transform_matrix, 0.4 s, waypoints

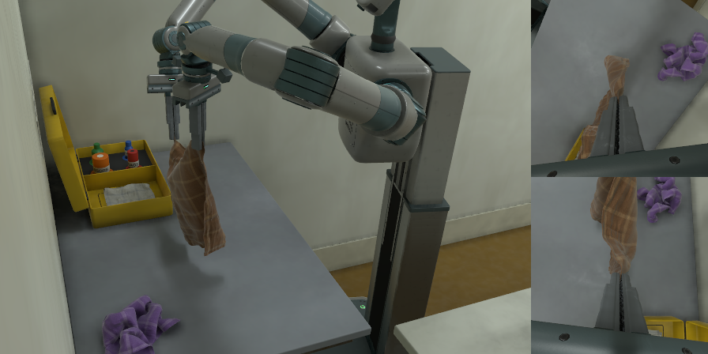R 620 14 333, -3 42 -91, 99 15 4, 2. L 556 217 408, 0 0 -100, 59 81 0, 2. Base. Camera 572 1495 1045, -12 -86 -49, -99 12 4
right matrix: -0.149 0.989 -0.025 0.620 0.896 0.146 0.420 0.014 0.419 0.040 -0.907 0.333; gripper: 0.002
left matrix: -0.806 0.592 0.004 0.556 0.592 0.806 -0.002 0.217 -0.004 0.001 -1.000 0.408; gripper: 0.002
base: 0.000 0.000 0.000

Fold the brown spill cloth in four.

right matrix: -0.203 0.979 -0.021 0.626 0.953 0.202 0.225 0.011 0.224 0.026 -0.974 0.348; gripper: 0.003
left matrix: -0.579 0.815 -0.001 0.559 0.815 0.579 -0.004 0.236 -0.003 -0.003 -1.000 0.385; gripper: 0.003
